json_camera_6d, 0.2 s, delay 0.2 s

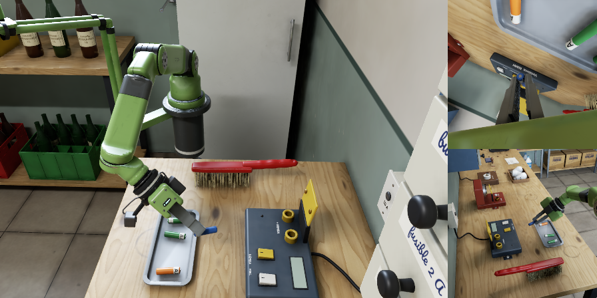R -45 175 741, 69 69 24, -30 -4 95, 12. Camera 654, 0 -81 -59
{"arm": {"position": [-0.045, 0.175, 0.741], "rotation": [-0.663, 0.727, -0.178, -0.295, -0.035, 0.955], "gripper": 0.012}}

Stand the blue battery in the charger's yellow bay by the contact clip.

{"arm": {"position": [0.022, 0.157, 0.733], "rotation": [-0.361, 0.505, -0.784, -0.639, 0.479, 0.602], "gripper": 0.000}}
